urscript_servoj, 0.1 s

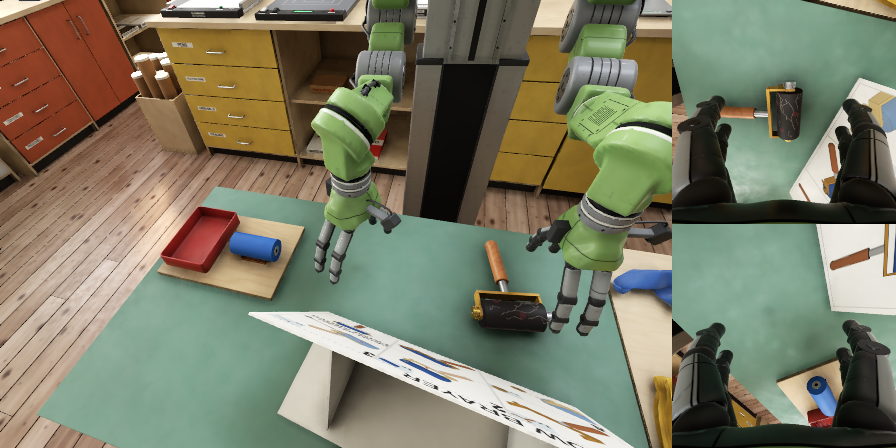R joints 1 -15 74 51 56 -143 86, 500 -208 114, 0 0 -100, 85 -52 0, 126, tips 18 -74 147, 18 74 147, -18 74 147, -18 -74 147. L joints -10 -3 65 49 123 144 -43, 530 120 121, 0 0 -100, 100 7 0, 126, tips 18 74 147, 18 -74 147, -18 -74 147, -18 74 147. Torso joints 706. Base. Camera 884 -123 603, -65 -20 -73, -21 97 -8
servoj([0.0237, -0.2606, 1.2947, 0.8893, 0.9771, -2.4919, 1.5033]) # right
rq_move(0) # right
set_thumb([0.018, -0.074, 0.147]) # right
set_index([0.018, 0.074, 0.147]) # right
set_middle([-0.018, 0.074, 0.147]) # right
set_ring([-0.018, -0.074, 0.147]) # right
servoj([-0.1724, -0.0548, 1.1384, 0.8537, 2.1450, 2.5124, -0.7557]) # left
rq_move(0) # left
set_thumb([0.018, 0.074, 0.147]) # left
set_index([0.018, -0.074, 0.147]) # left
set_middle([-0.018, -0.074, 0.147]) # left
set_ring([-0.018, 0.074, 0.147]) # left
set_torso([0.706])
set_base([0.000, 0.000, 0.0000])

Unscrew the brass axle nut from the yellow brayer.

servoj([0.0244, -0.2622, 1.3017, 0.8890, 0.9841, -2.5002, 1.5093]) # right
servoj([-0.1743, -0.0558, 1.1448, 0.8528, 2.1396, 2.5190, -0.7591]) # left
set_torso([0.694])
set_base([0.000, 0.000, 0.0001])
